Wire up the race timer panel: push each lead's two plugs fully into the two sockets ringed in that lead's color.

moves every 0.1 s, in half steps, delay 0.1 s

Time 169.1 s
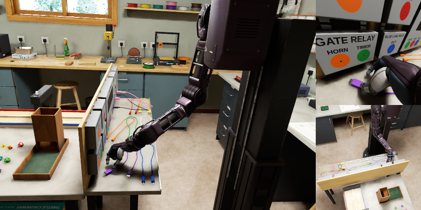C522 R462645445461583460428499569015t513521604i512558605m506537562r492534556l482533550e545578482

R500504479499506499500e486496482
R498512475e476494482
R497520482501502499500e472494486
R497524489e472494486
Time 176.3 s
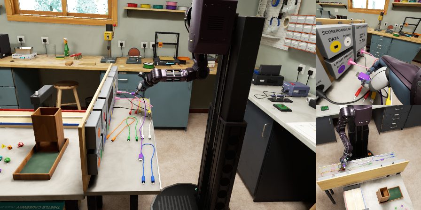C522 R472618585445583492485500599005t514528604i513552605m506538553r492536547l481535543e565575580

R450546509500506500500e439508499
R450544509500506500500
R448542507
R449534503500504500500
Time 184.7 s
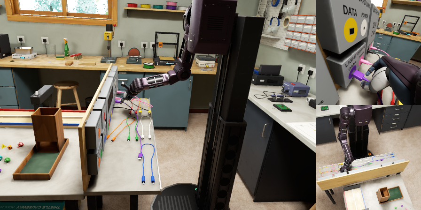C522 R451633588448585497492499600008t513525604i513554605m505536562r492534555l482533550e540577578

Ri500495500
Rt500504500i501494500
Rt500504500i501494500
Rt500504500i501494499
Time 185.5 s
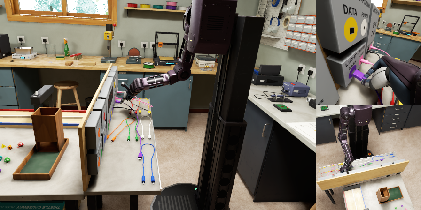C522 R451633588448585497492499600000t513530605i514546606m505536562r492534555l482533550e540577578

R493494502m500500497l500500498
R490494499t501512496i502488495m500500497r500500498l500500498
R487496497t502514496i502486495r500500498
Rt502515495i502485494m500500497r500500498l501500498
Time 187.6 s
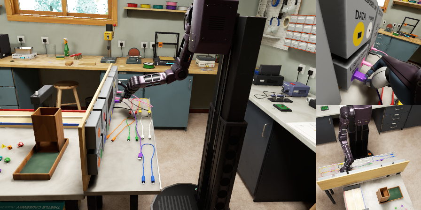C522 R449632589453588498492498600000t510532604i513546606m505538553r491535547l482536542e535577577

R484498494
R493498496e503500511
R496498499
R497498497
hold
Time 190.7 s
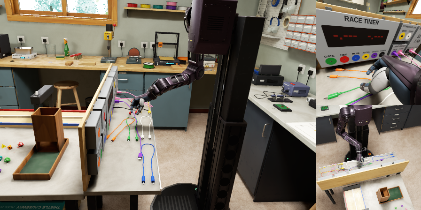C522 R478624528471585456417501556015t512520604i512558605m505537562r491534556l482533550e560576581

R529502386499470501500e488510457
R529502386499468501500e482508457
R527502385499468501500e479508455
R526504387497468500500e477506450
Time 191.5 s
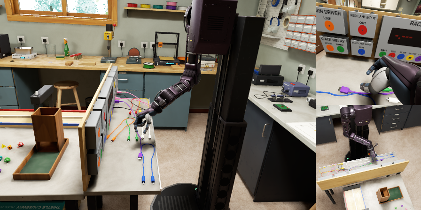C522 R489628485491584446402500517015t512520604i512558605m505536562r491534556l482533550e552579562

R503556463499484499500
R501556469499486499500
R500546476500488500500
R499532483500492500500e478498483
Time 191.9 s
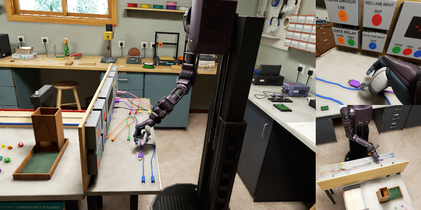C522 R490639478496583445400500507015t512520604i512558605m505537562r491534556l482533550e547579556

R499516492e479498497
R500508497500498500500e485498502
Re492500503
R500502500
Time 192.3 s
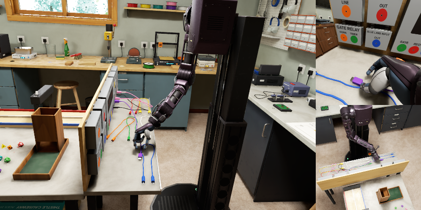C522 R490642476498583444400500504015t512520604i512558605m505536562r491534556l482533550e543579554

hold
hold
R502506489e490498491
R502514480499498499500e481496483
R501522474e474494475
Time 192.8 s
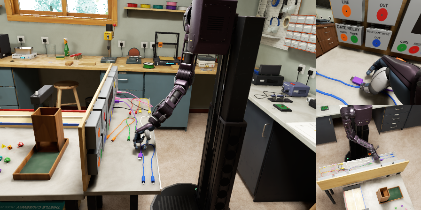C522 R490643476498583445400500504015t512520604i512558605m505536562r491534556l482533550e542579553

R499526477e474492472
R493520483e474492475
R487514491e475492483
R484512497e478492486
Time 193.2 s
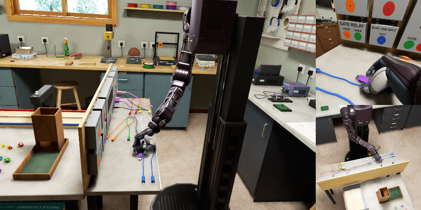C522 R490647471499583444400500503015t512520604i512558605m505536562r491534556l482533550e537577548

R487514499e481492486
R493512499t500501500e488496489
Re495498493
Rt498503500
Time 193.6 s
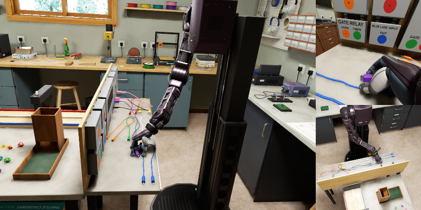C522 R487649471499582443400500502017t514518605i512558605m505536562r491534556l482533550e533576546

Rt498504500
Rt497505500
Ri500499501
R496502499t497506499
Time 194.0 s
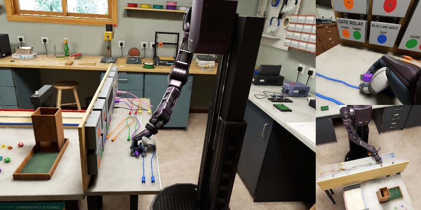C522 R487649471499582443400501502017t514518605i512558605m505536562r491534556l482533550e533576546

R496496499t497506499i501499500
R490494499e489500509
R487494499t497505499e482496508
R486496501t499501500i499501500e479494503
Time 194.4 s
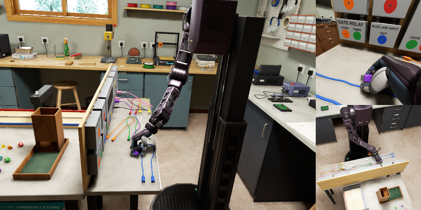C522 R486648471499583444400501502012t512523604i513557605m505537563r491534556l482533550e533576547

R487498502t501498500e484494500
R492500501t502497500e490496499
hold
hold
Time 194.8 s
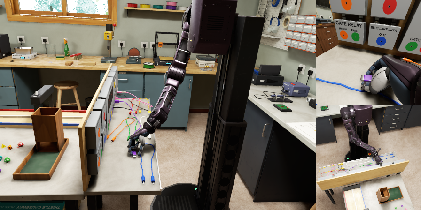C522 R484648471499583444400500503012t512522604i512558605m505537563r491534556l482533550e529575547

hold
hold
hold
hold
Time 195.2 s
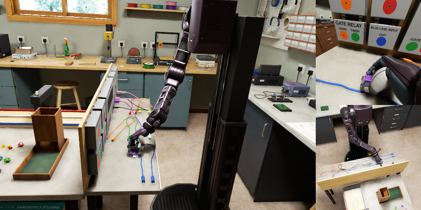C522 R484648471499583444400500503014t513521604i512558605m505537563r491534556l482533550e529575547

hold
hold
hold
R500500500
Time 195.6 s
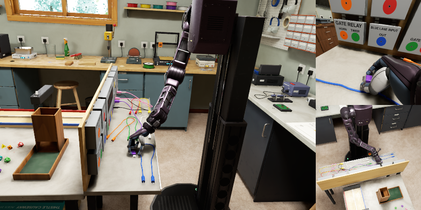C522 R484648471499583444400500503014t513521604i512558605m505537563r491534556l482533550e529575547

R500500500500498500500
R497500503500494500500
R496500507501486501500e478498518
R491502513501478501500e466494529
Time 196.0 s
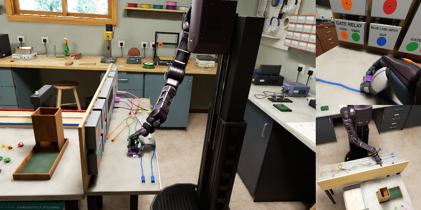C522 R484647471500583444400500501014t513521604i512558605m505537563r491534556l482533550e529575548

R490502515500472500500
R488504516500470500500
R492504512500474500500
R493510507
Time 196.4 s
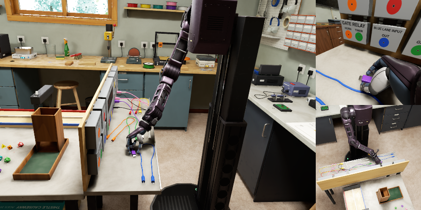C522 R482648474509583445401500484014t513521604i512558605m505537563r491534556l482533550e522574553

R499512501500494500500
hold
hold
Rt499499501
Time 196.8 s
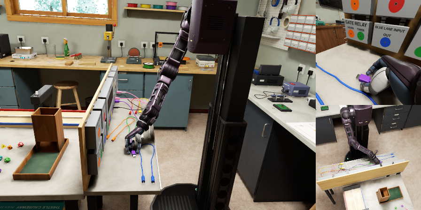C522 R481649475512583445403499477014t513521604i513558605m505537563r491534556l482533550e520573554

hold
Rt499502501i500497500
Rt499504500i500495500
R504508498t499505500i500494500
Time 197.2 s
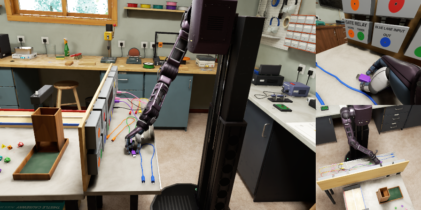C522 R481649475513583445403499477013t513522605i513558605m505537563r491534556l482533550e520573554

Rt499506500i500494500
Ri501493500
Rt499506499i501492499
R506508500t499506499i501491499
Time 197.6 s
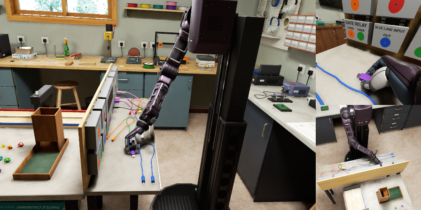C522 R481649475512583445403499477007t514527605i513555607m505537563r491534556l482533550e520573554

R503498503t499506498i500491497
R501488508t500512496i502485495m500500498r500500498l500501498
R498468514501506499500t501515494i503483493m500500497l501500498
R500450521500514500500t501512496i502489496r500500497l501500498
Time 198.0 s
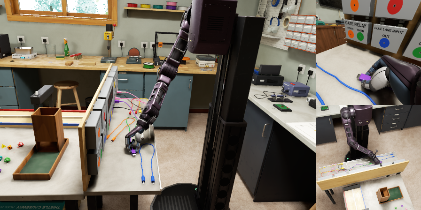C522 R481647476512583446403499477005t513527605i513552606m505537562r491534555l482533549e519573556

R502438525500526500500t501509497i501492497m500500497l501500498e501500557
R503432527500534500500t502511497i501490497m500500497r500500498
R504432525500538500500t502512496i502488496r500500498l500500498
R504432525500540500500t502514496i502486496m500500497r500500498l500500498
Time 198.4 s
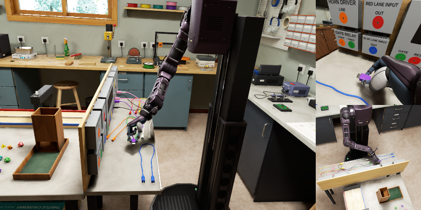C522 R481635482502583444400500496005t513527604i513552606m505537558r492534552l483533547e519573567

R503436524500538500500t502515495i502484495r500500498
R503440521500536500500t502517494i502483494m500500497r500500498l500500498e523508507
R502452515500530500500i503482493r500501498l500501498e516506500
R502468510500520500500t502518494m500500498r500501498
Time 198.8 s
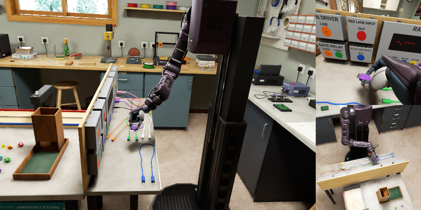C522 R482622487488583446402500521004t514528604i513552606m506537555r492534550l482533544e525575571

R499482504501510501500t501516494i502484494m500501498
R500494500501504501500t501510497i500489497r500501499l500501499
Rt501508498i500492498
Rm500500501l500501500
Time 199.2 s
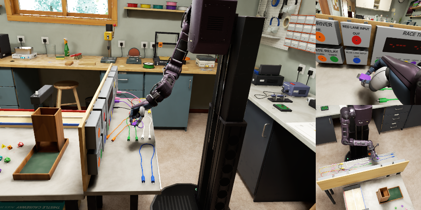C522 R481619488484583447404499528005t513528605i513552606m506538553r492535548l482535543e526576571

R500500497i501491497
hold
R500500500
R500500503 B500502500
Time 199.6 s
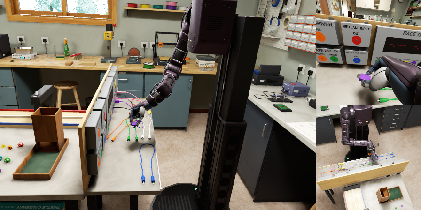C522 R481619488484583447404499528005t513527605i513552606m506538553r492535548l482535543e526576570

R500500506 B500504500
R499500507 B500505500
R498500509 B500505500
R499500513 B500507500
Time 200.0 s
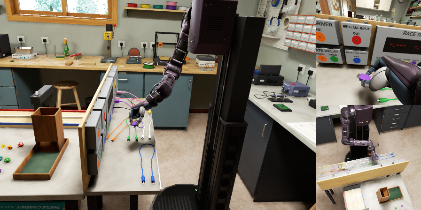C522 R481619488484583447404499528005t513527605i513552606m506538554r492535548l482535543e527576570

R500500516 B500508500
R498502517 B500509500
R498502517t502510497l500499501 B500510500
R499500523 B500511500
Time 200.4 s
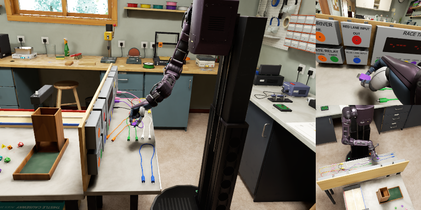C522 R481619488484583447404500528005t513527605i513552606m506538554r492535548l482535543e527575570

R499500523 B500512500
R499500526 B500513500
R497500527e496492529 B500514500
R496500529e496490531 B500514500
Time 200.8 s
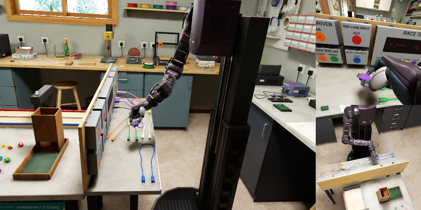C522 R482619488484583447404500528005t514528605i513553606m506538554r492535548l481534544e528575570

R496500529e498490530 B500515500
R498500530 B500516500
R498500533 B500516500
R498500533 B500516500
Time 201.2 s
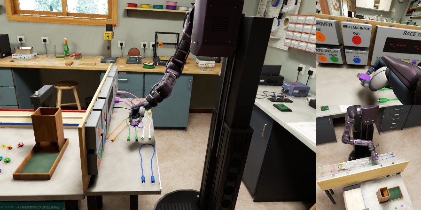C522 R481619488484583447404499528005t514528605i513553606m506538554r492535548l481534544e528573569

R498500536t500509497 B500517500
R496500534 B500518500
R496500534 B500518500
R496502534e499484534 B500517500
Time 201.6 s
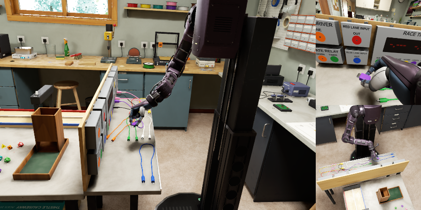C522 R481619488484583447404499528005t514528604i513553606m506538554r492535548l481534544e530571568

R499502534e499484534 B500517500
R496500534 B500517500
R498500533 B500517500
R498500533 B500516500
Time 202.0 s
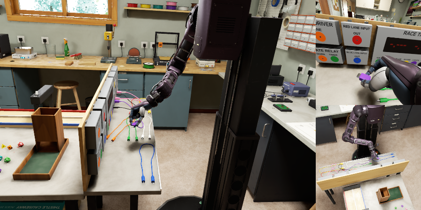C522 R481619488484583447404499528005t514528604i513553606m506538554r492535548l481534544e531568567

R499500531 B500516500
R496500531 B500516500
R496500531 B500515500
R497500527 B500514500
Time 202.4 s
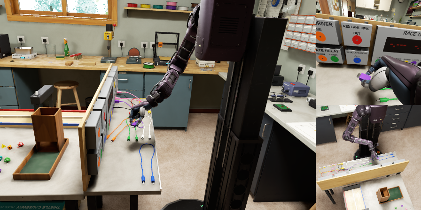C522 R481619487484583447404499528005t514528604i513553606m506538554r492535548l481534544e533565566

R497500527 B500513500
R497500524 B500513499
R499500523e498484520 B500512500
R500500521 B500511500
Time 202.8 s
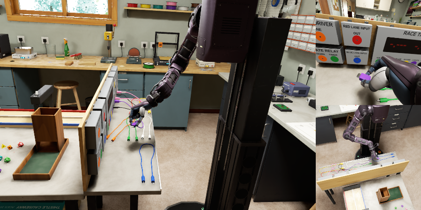C522 R481619487484583447404499528005t514528604i513553606m506538554r492535548l481534544e534562564

R498500520 B500510500
R498500517 B500509500
R498500514 B500507500
R499500510 B500506500
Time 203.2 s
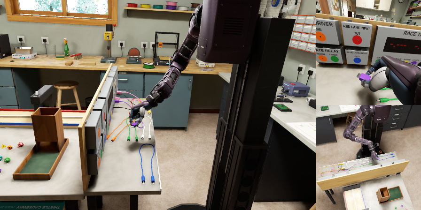C522 R481619487484583447404499528005t514528604i513553606m506538554r492535548l481534544e535560563

R499500510 B500505500
R499500507 B500504500
R499498504 B500503500
hold
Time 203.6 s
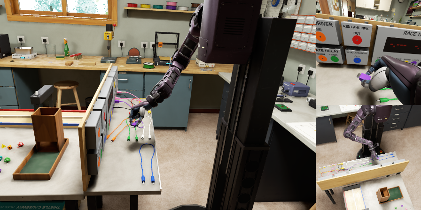C522 R481619487484583447404499528005t514528604i513553606m506538554r492535548l481534544e535559562

R500500500
hold
hold
hold
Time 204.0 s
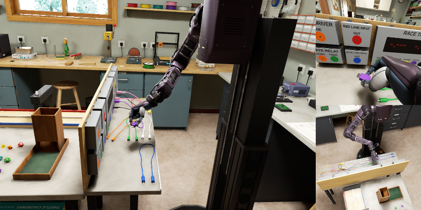C522 R481619488484583447404499528005t514528604i513553606m506538554r492535548l481534544e535558562

R498500506500504500500
R495500517500510500500
R492502539500520500500t499509498
R489502554500528500500
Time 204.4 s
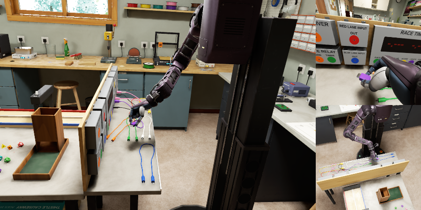C522 R481619490482583448405500532005t514528604i513553606m506538554r492535548l481534544e536558563

R486502567501534501500
R482502575501536501500e515488516
R482504578500538500500e512486516
R482504575500538500500e511488515
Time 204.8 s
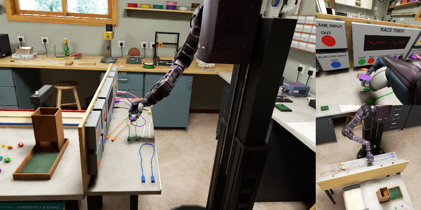C522 R477619504470583453415499553005t512527605i513553606m506538554r492535548l481534544e540557566

R482504575500538500500e511492512
R482502575501538501500e508492509
R485502575501538501500t502509497
R482502575501538501500
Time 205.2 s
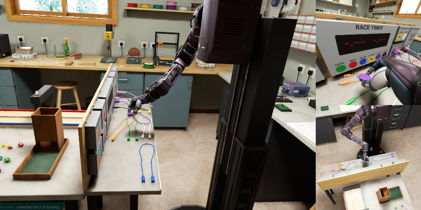C522 R473620520459583462432499573005t512527605i513553606m506538554r492535548l481534544e542555568

R482504575500538500500
R482504575500540500500
R482504575500538500500
R479504572500538500500e505510494
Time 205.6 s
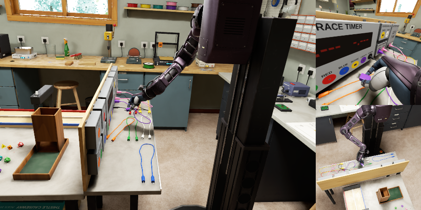C522 R470621536450583474454499589005t513528605i513553606m506538554r492535548l481534544e543554569

R474514568501538499500e510526477
R471526557501538499500t501510497i502490497e501536463
R466538542501534501500t501511497i502488497r500501500l501501499
R462544525501528501500t501513496i502487496
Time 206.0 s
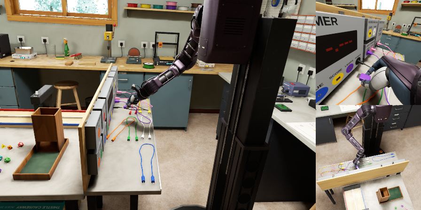C522 R464625550446583488478500598005t513528604i513552606m506538554r492535548l481534544e544558565

R460540515500520500500t502515495i502485495m500500499r500501499
R461526508500514500500t502516494i503484494
R466512502t502518493i503482493
R474504496t502518494
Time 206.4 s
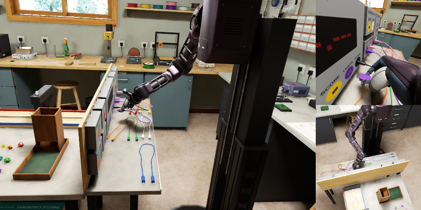C522 R456632553444583495491500600004t513528604i514552606m506538553r492536547l482535543e538564556

R484498497t501512496i501487496
R494498498t501508498i501492498
Rm500500501
Rr499500501
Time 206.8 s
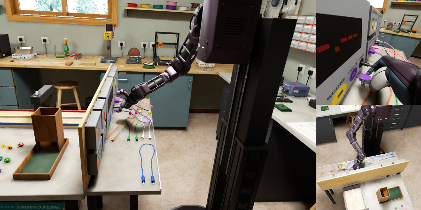C522 R453632553444583496491500600005t513527605i513553606m506538553r492536547l482535543e535565554

Rl500500501
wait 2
R497500497501502499500
R493498496501504499500
R490498496503504497500
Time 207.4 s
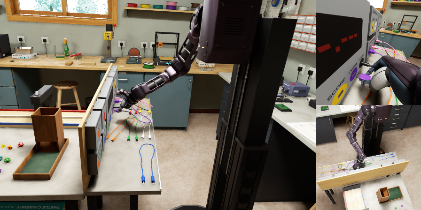C522 R453632553445583496492499600005t513527605i513553606m506538553r491536548l482535544e535565553

R490498496503504497500
R493500496
R493498496
R494498498
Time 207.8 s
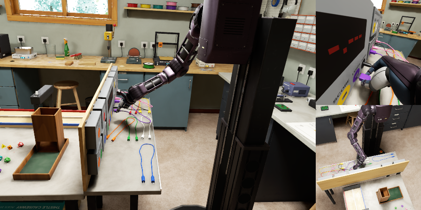C522 R451632553446584498494498600005t513527605i513553606m506538553r491536548l482535544e532565551

R494498498
R494500498
R494500498
Rt502510497i501490497
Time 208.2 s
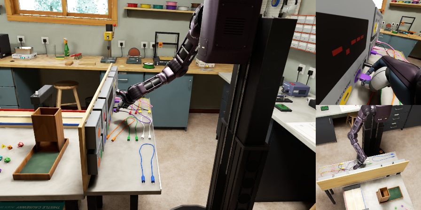C522 R450632553446584499494498600005t513528605i513553606m506538553r491536548l482535544e531565551

Rt503511496i502488496
Rt503513496i502486496r500500499l500500499
Rt503514495i502485495
Rt503516495i503484494m500500499
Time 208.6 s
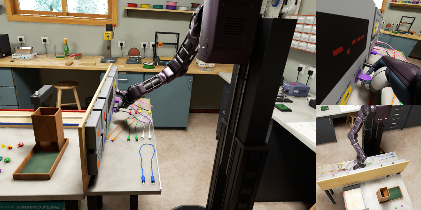C522 R450632553446584499494498600005t513528604i513552606m506538553r491536548l482535543e531565551

Rt503518494i503482493
hold
Rt504522491i504478491
R497498495500504500500t504523491
Ri504477490
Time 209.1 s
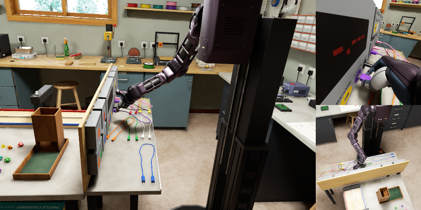C522 R450632553446584499494498600004t513528604i513552606m506538553r491536547l481535543e531565551

R494498495
R491498495
R487498494
R484498491
